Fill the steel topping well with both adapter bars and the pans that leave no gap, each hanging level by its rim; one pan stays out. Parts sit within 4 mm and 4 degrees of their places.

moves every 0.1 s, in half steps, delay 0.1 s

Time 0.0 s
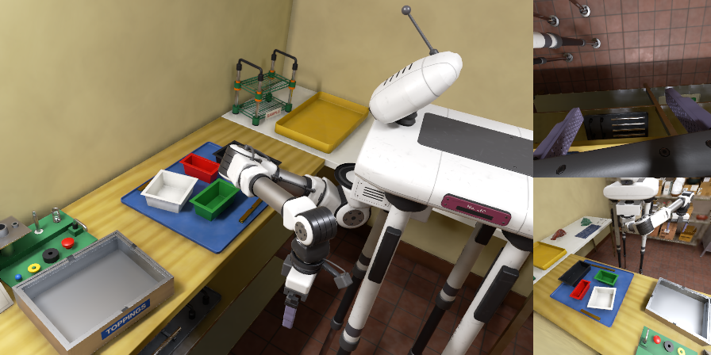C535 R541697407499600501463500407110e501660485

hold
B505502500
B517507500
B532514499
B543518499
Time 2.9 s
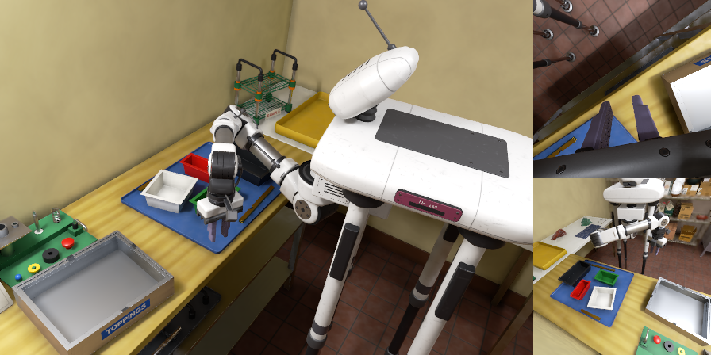C535 R490710472500600500416500446028e498670560

R470522611500536500500e608506589
R476522614502536502500e605516577
R487524614502536500500e613510567
R497524613500536500500e625500556
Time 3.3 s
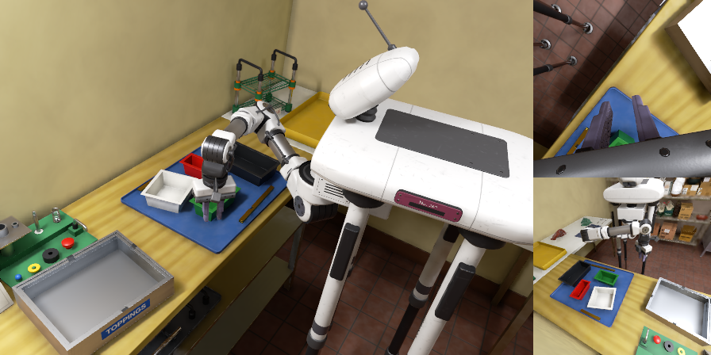C535 R485714495500600500405500469028e521672577

R507524615500536500500e628510549
R515526613500536502500
R525526611502536500500
R533526609502536500500e631516518
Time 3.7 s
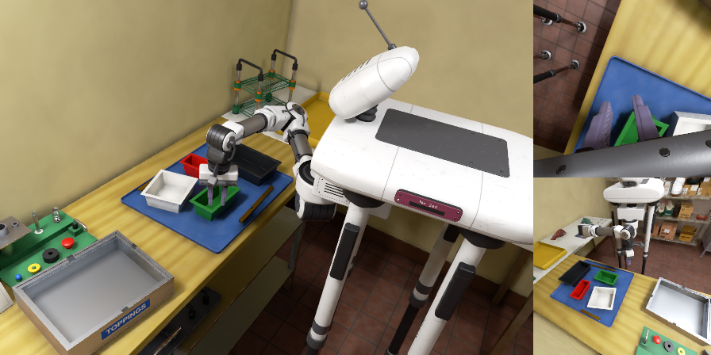C535 R488720519500600500400500495028e547677586

R542526605502536500500e640496503
R552526603500536500500e640506493
R559526599500536500500
R564528594500536500500
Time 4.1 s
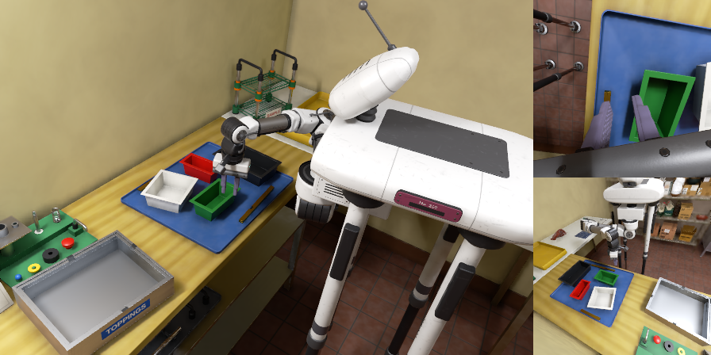C535 R498725540500600499402500521028e576680586

R568526591502534500500
R572526591502532500500
R571526589502524500500e610508451
R566526584500516500500e599494447
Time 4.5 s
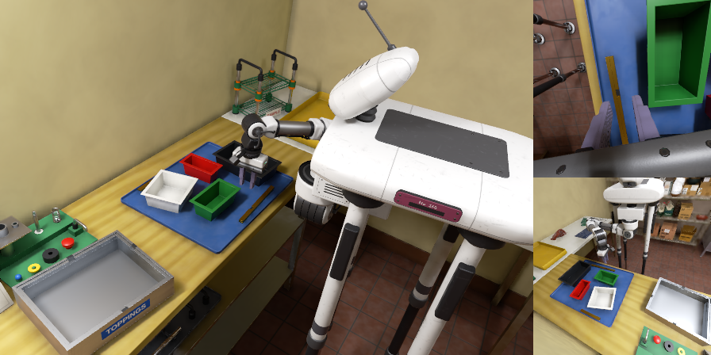C535 R513731559500600500409500541028e600686578

R554520568500510500500e570492456
R538514549e541508472
R520508524
R506502509502500500500
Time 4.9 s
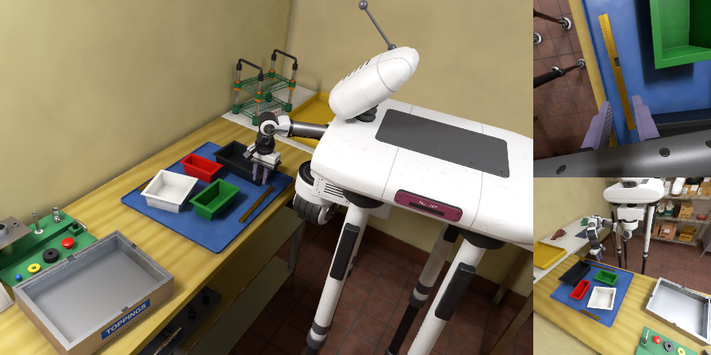C535 R521734569499600499411500545028e611686571

hold
hold
R499520496
R498542492
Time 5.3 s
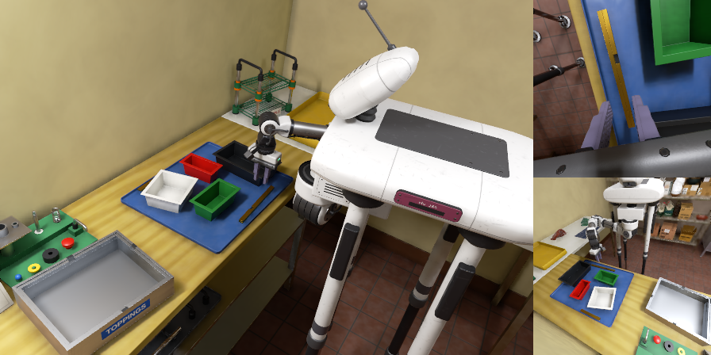C535 R521735569500600500411500546028e611686571

R500566492
R500580492
R499582496
R500576498
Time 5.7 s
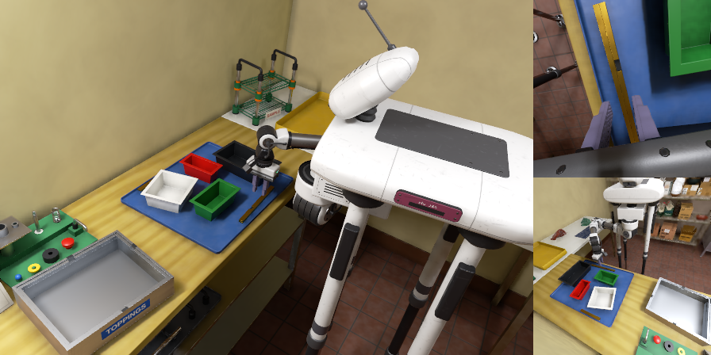C535 R521750568500600500411500546028e612694571

R500558500
R500540500
R500518500
R500506500500500498500
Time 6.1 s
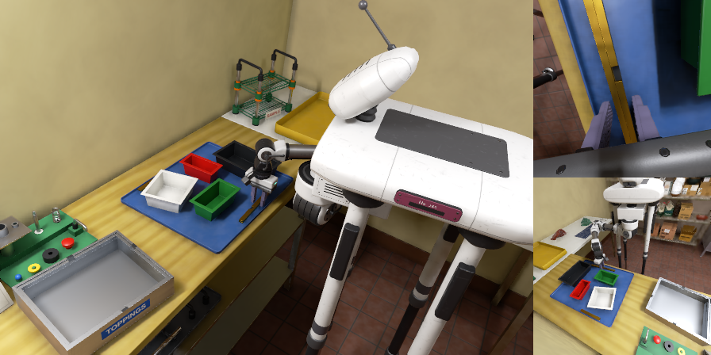C535 R521759568499600500411500545028e612698571

hold
R500500500500500500500
R500500500500500500472
hold
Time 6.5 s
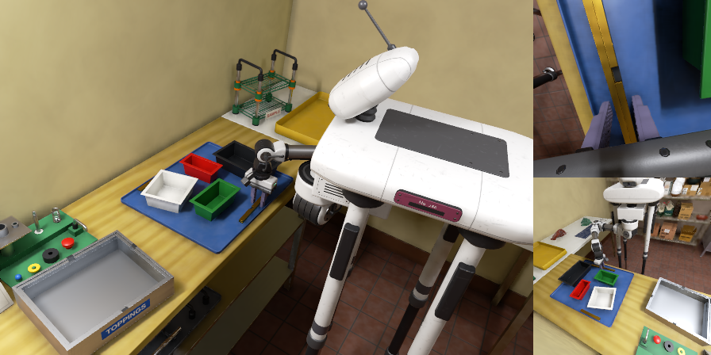C535 R521759568500600500411500545028e611698572

hold
hold
hold
hold
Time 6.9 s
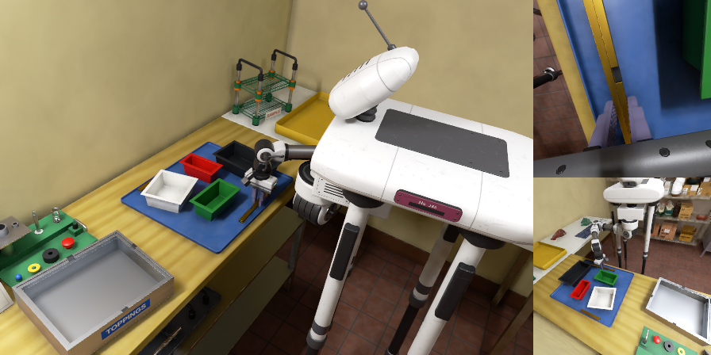C535 R521759568500600500411501545016e611698572

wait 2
R500480500
R500456500
R500428500
R500406498
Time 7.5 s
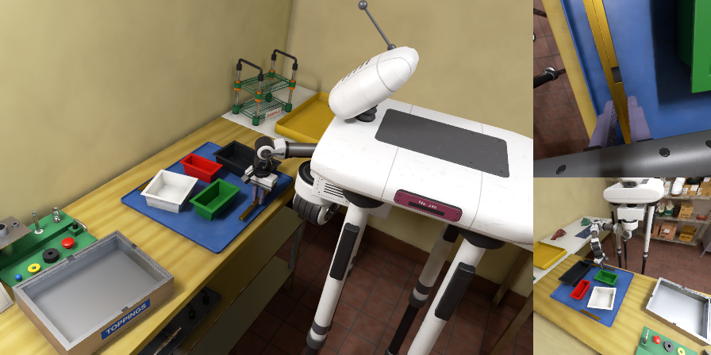C535 R521754568500600500411500545016e611694572

R497394495500502500500
R491392488500504500500
R478396474500510500500
R465406461498518500500
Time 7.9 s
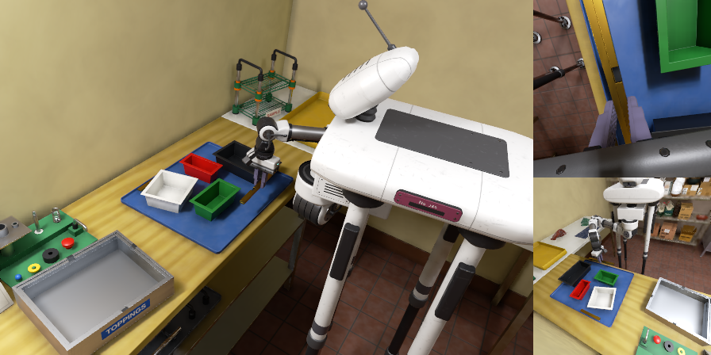C535 R520732566500600500412500547016e608681572

R450428442498526500500
R437452428500532500500
R429478420500536500500
R426494416498538500500
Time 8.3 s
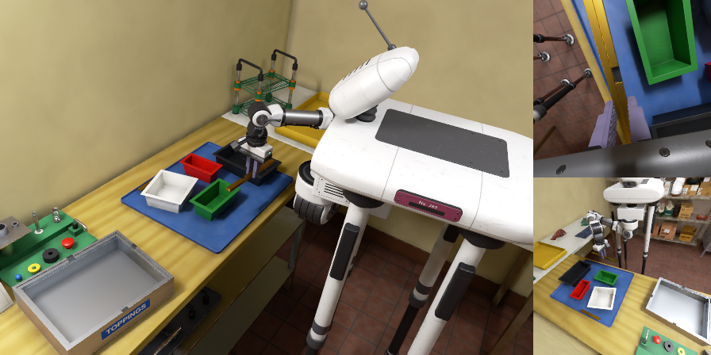C535 R509719554501600500423500564016e593667577

R427500414498538502500e393466524
R427500414500538502500e381486527
R425500414498538500500e368502525
R426500416498540500500e363510519
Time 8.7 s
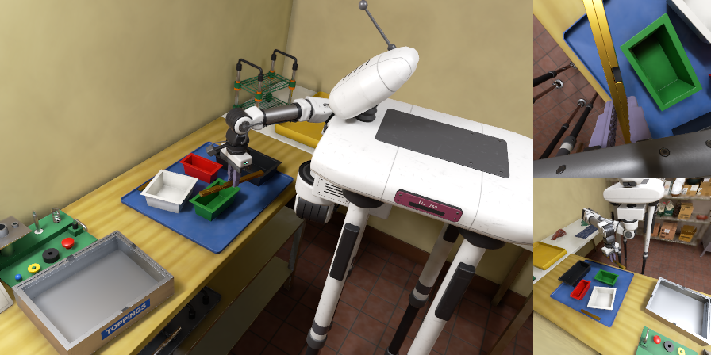C535 R494718536500600501443500582016e569662582

R426500416498540500500e362510506
R426500416500538500500e362514496
R427500414500538500500e368498478
R427500414500538502500e374498469
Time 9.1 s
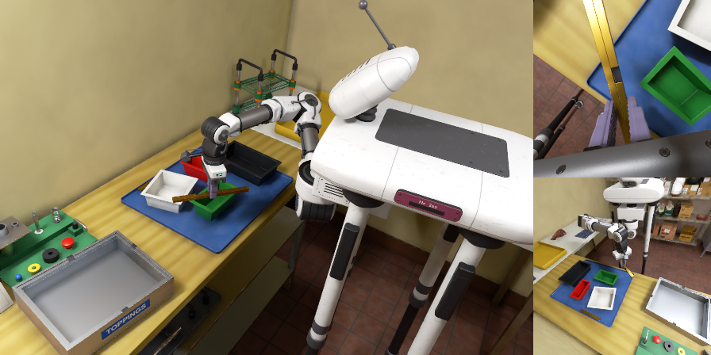C535 R478718519501600500468500595016e540664581

R428500416500540502500e381498461
R426500416498540500500e387498452
R426500416498538500500e390510449
R428498416498538500500e397510441
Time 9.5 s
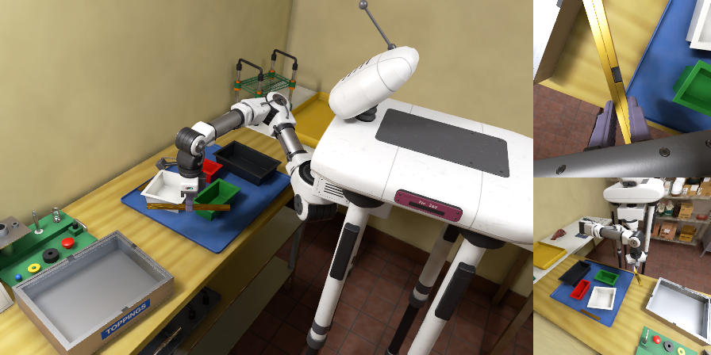C535 R463719501501600500496500600016e515664571

R427498414500538500500e407496433
R426498416500538502500e415490425
R426498416500538502500e416514427
R428500416498538500500e422520425
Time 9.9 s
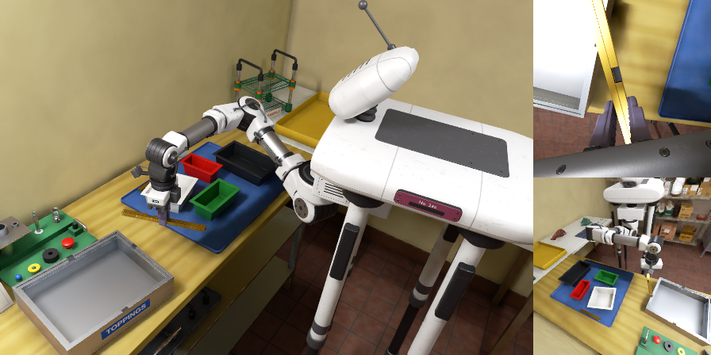C535 R448718483500600501523499597016e496664556

R428502416498538500500e430508417
R426498416500538502500e439498411
R428498416500536502500
R428500416500532500500
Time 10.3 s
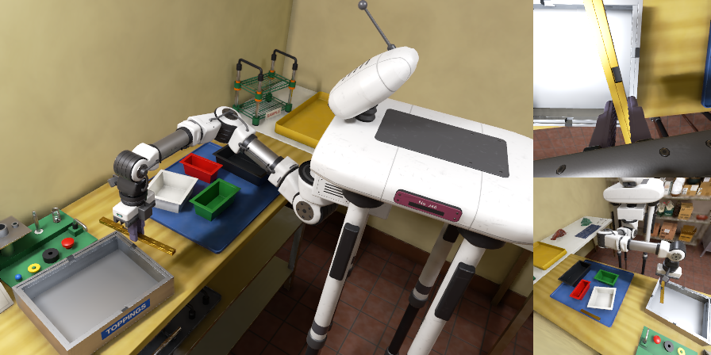C535 R433719466500600500548499588016e483666538

R427502420500526500500
R432504425498518500500
R446510440498510502500
R463514461
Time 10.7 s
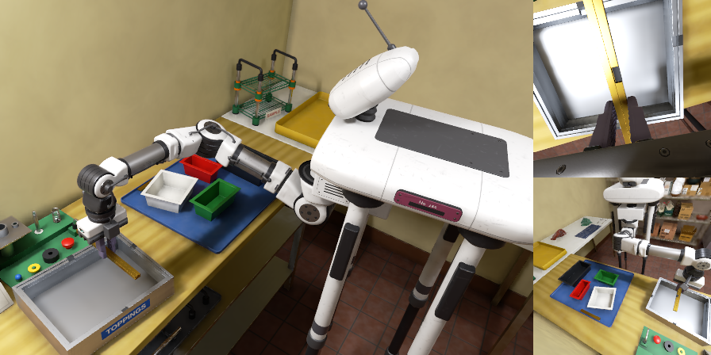C535 R419719449501600500562499578016e475668518

R482508482
R493502495
hold
hold
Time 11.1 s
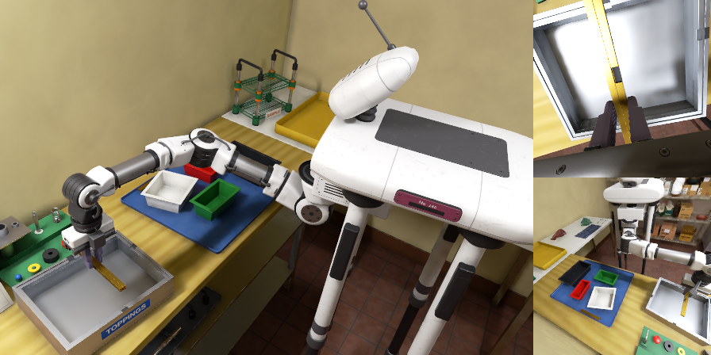C535 R415721445500600500563500578016e474669515

R497534513510500492500
R496570519518500482500
R497590515522500479500
R499586506520500481500
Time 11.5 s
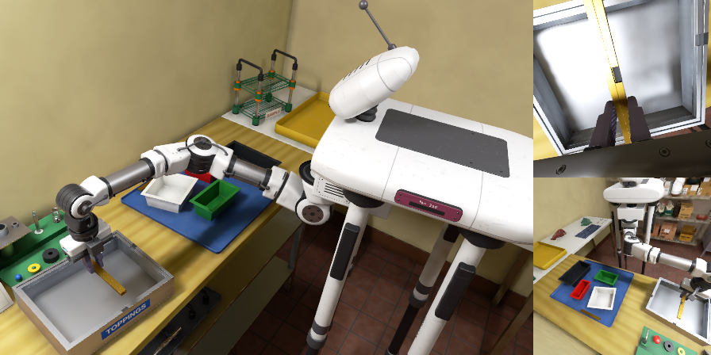C535 R415733448510599510562486577016e471675508

R500562502514500489500
R500538500
R495516503
R493506506
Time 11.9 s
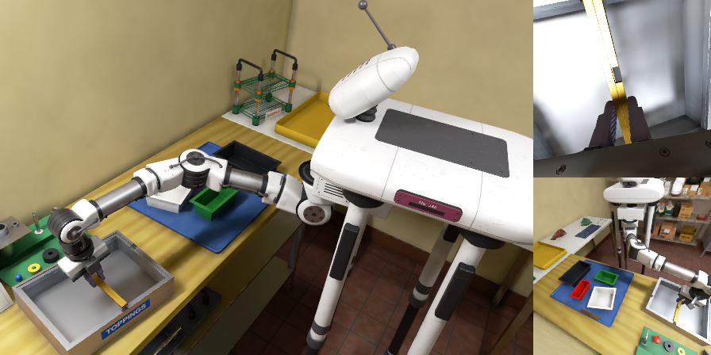C535 R415742448515598516561478576016e469680503

R495506503500500502500
R498510500503500503500
R497508497
R494506493498500500500
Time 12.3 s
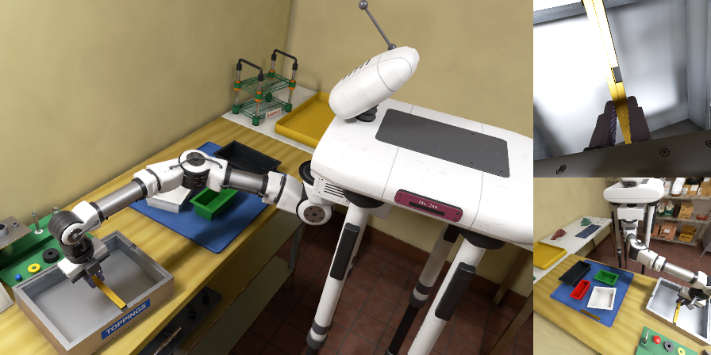C535 R414743449513598518562478576016e469680503

R494506493489500507500
R497504497481500515500
R500504498477500517500
R500506500477500517500
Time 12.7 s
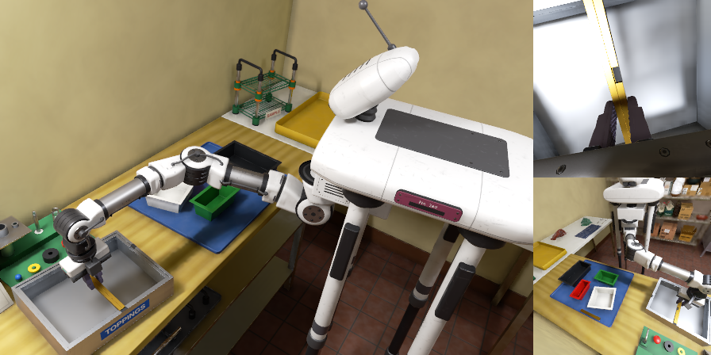C535 R413744448505600507563491577016e470680511

R502508500
R502508502495500503500
hold
hold
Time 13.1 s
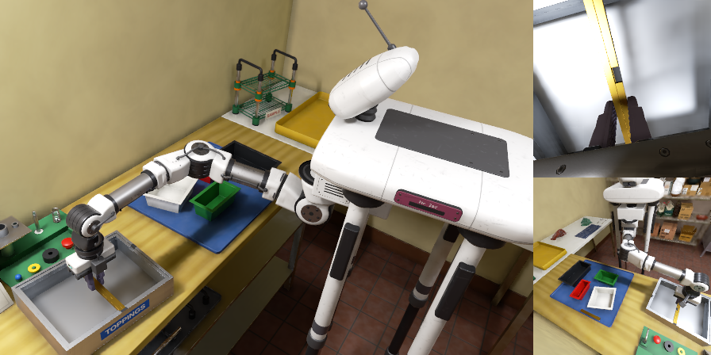C535 R414746448500600501563499578016e471680517

R500502500500500500512
hold
hold
hold
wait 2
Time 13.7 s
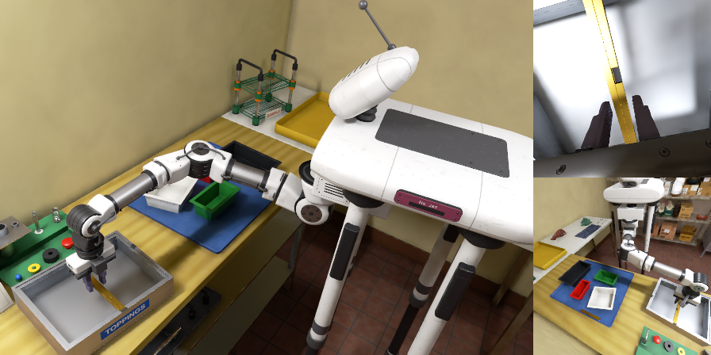C535 R414746448500600501563499578028e471680517

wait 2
R500472500
R501442504
R501416524500496500500
R502410547500490500500
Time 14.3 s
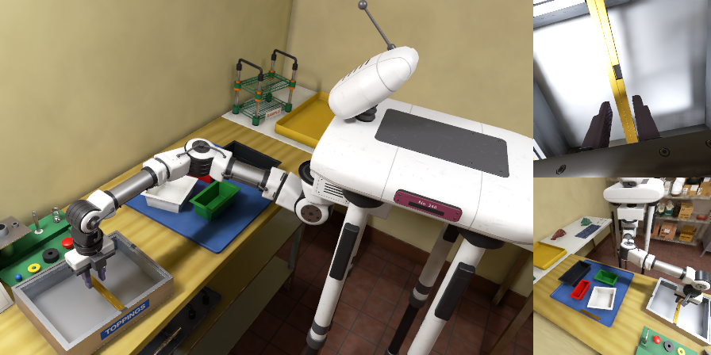C535 R414738448500600501563499578028e472675518

R503428575500478500500
R503454594500468500500
R503478604500462500500
R504492602500460500500
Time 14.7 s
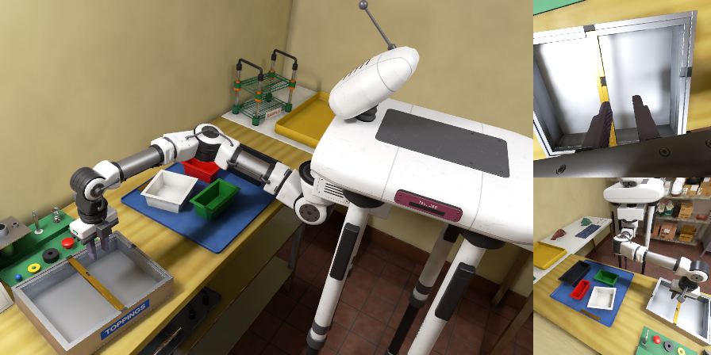C535 R414725465500600501548499588028e478670531

R504500600500460500500
R504500600500460500500
R504500600500460500500
R504500600500458500500
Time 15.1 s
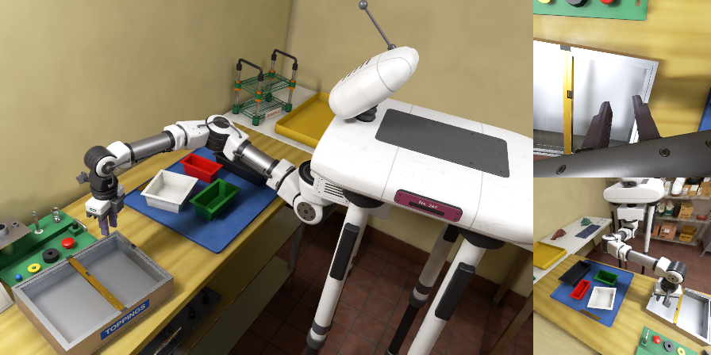C535 R415725485500600501521500598028e485671545

R502500600500458500500
R502500600500460500500
R504502600500460500500
R504502600500460500500
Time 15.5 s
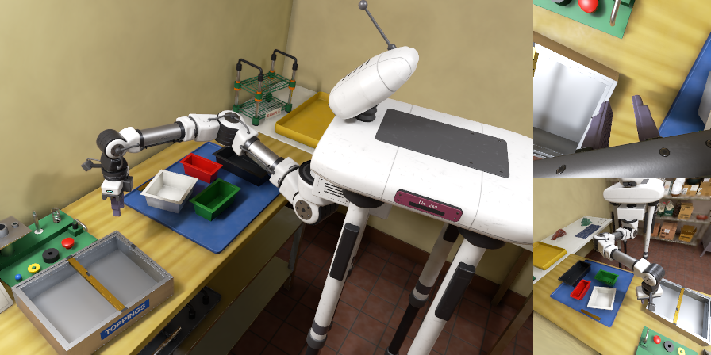C535 R415724506500600500492500600028e493673556

R504500600500460502500
R502500600502460502500
R504500602502458500500
R504500600500458500500
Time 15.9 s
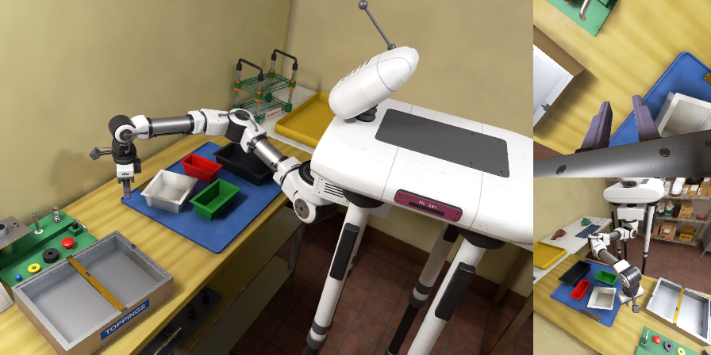C535 R416725527499600500464499593028e500675564

R504500600500458500500
R504500600500460500500
R504500600500460500500
R504502600500460502500
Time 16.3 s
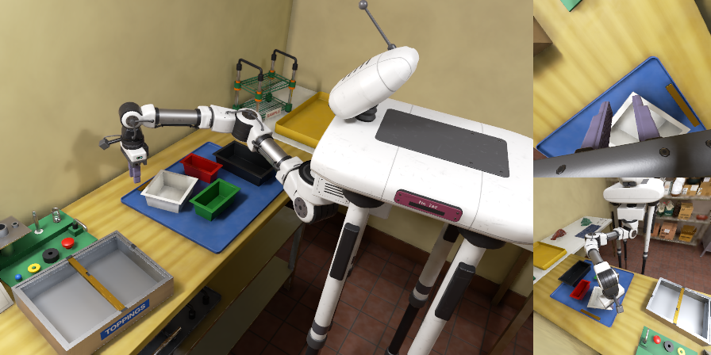C535 R417725547500600500438500579028e505677569

R504504602500458502500
R503508604502460500500
R503520604502466500500
R503534598500472500500
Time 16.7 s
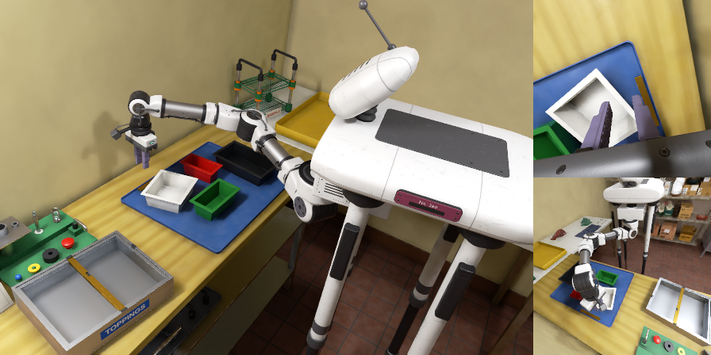C535 R417726569500600500418500558028e507679571

R504544571500484500500
R501544539502492502500
R499528513
hold
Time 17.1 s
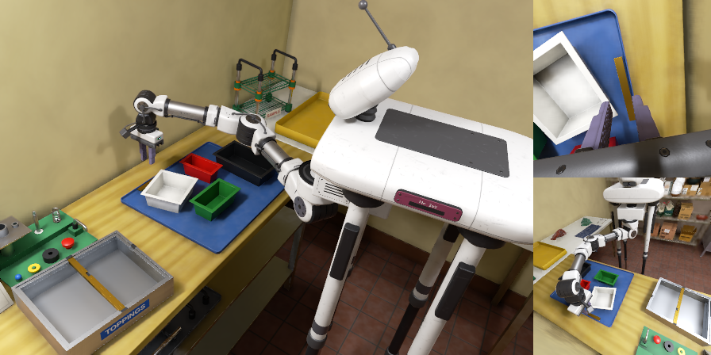C535 R418734581500600500413500549028e508683572

R500500500500500500500
hold
hold
R500522500500500500472
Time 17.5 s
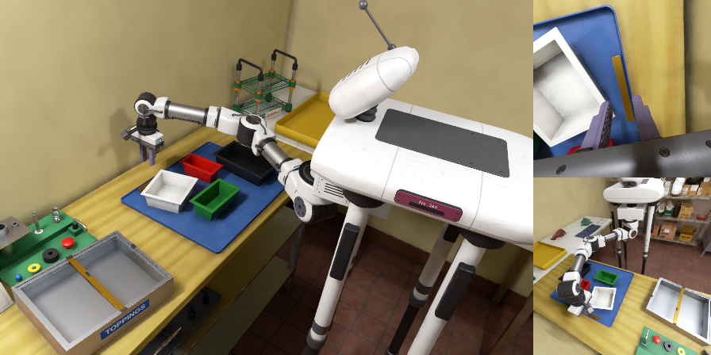C535 R418734582500600500413500549028e508684572

R502546500
R502574502500502500500
R501584504
R502580502
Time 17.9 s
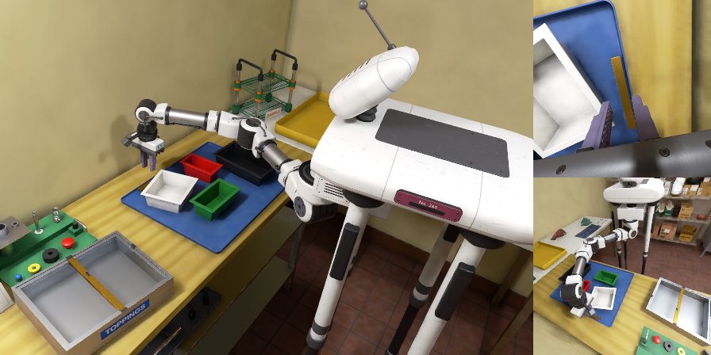C535 R418745582500600500413500549013e509690573

R502562502
R502542500
R502528500
R498514492500498500500
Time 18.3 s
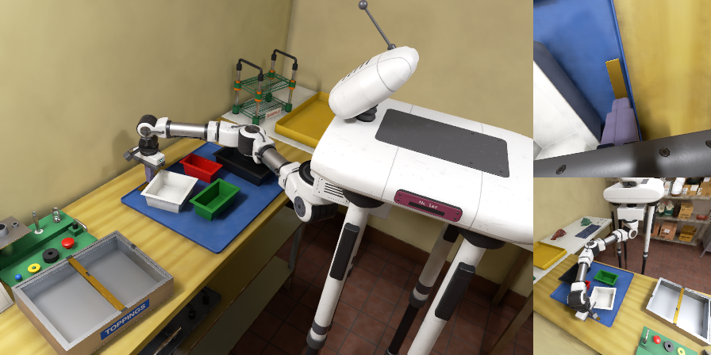C535 R419757582500600500413500549000e509695574

R496510482500496500500
R491510469500494498500
R489510461500492498500
R488508458498490500500
